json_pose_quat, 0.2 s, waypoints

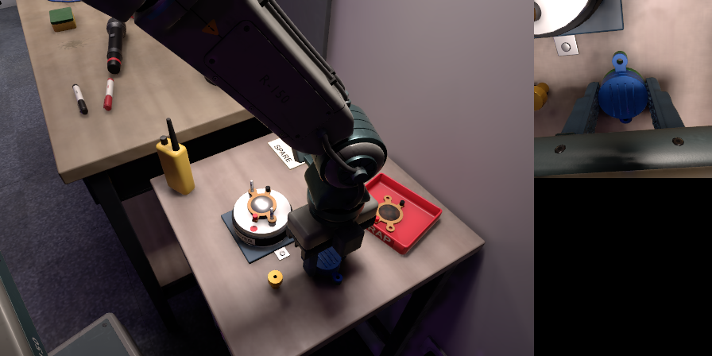R 536 -217 16, 0 1 -100, 98 -21 0, 44. Base. Camera 281 -396 511, 44 53 -73, 75 -66 -2
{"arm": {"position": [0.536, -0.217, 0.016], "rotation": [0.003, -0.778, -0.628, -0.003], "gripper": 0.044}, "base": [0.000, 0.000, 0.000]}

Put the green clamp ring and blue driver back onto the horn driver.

{"arm": {"position": [0.534, -0.213, 0.051], "rotation": [0.004, -0.779, -0.628, 0.000], "gripper": 0.035}}
